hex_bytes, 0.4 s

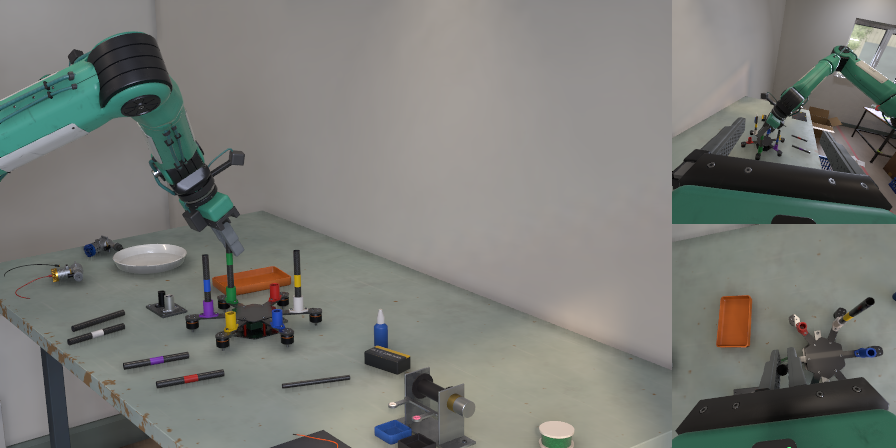R -201 597 1948, 39 87 30, 60 0 -80, 11. L -446 380 2121, 66 7 -75, -75 -1 -66, 110. Camera 731, -1 28 96, 100 3 0

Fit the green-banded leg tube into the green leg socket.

7D77F8852800800800FFF800800800800800800000
